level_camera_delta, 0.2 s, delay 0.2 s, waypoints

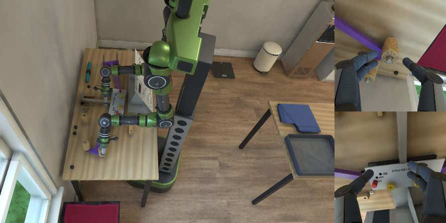R -209 1535 1148, 6 100 1, 4 -1 100, 71, tips 0 -44 146, 12 44 147, -12 44 147. L -194 1514 751, -19 98 1, 22 5 -97, 52, tips 0 35 145, 12 -34 146, -12 -34 146. Base. Camera 2446, 12 81 58, 99 -15 0

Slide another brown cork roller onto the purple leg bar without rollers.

R413485423498563490501t500501500i500501500m500501500 L432477467500542500502t500501500m500499500 B500500500
